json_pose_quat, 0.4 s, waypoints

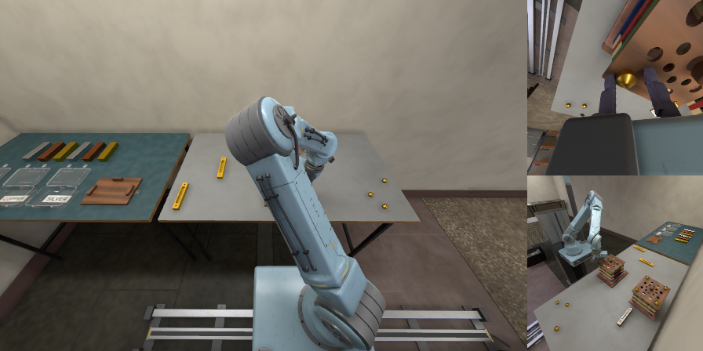R 469 0 158, 0 1 -100, 69 73 0, 37. Base. Camera 18 184 713, 66 0 -75, 0 -100 0
{"arm": {"position": [0.469, 0.000, 0.158], "rotation": [0.002, -0.370, -0.929, -0.002], "gripper": 0.037}, "base": [0.000, 0.000, 0.000]}

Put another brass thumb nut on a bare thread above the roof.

{"arm": {"position": [0.470, -0.008, 0.205], "rotation": [0.002, -0.330, -0.944, -0.001]}}
